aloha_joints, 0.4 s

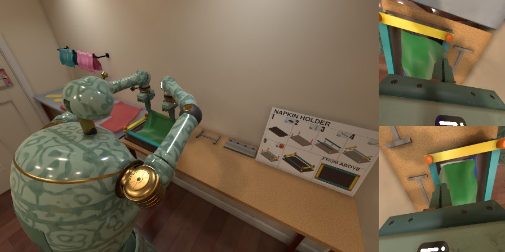R joints 123 2 -96 61 143 -115 6, 603 4 151, 2 -2 -100, -100 -1 -2, 2. L joints 114 33 -80 77 139 -129 2, 622 206 150, 2 -3 -100, 100 1 2, 2. Torso joints 172. Base. Camera -79 -517 687, 71 42 -57, 51 -86 0
[1.987, 0.572, -1.403, 1.338, 2.428, -2.244, 0.027, 0.02, 2.150, 0.032, -1.668, 1.060, 2.501, -2.008, 0.110, 0.02, 0.172, 0.000, 0.000, 0.000]

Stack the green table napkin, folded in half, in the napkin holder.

[1.965, 0.602, -1.406, 1.398, 2.424, -2.222, 0.044, 0.02, 2.136, 0.032, -1.671, 1.069, 2.493, -2.001, 0.112, 0.03, 0.172, 0.000, 0.000, 0.000]
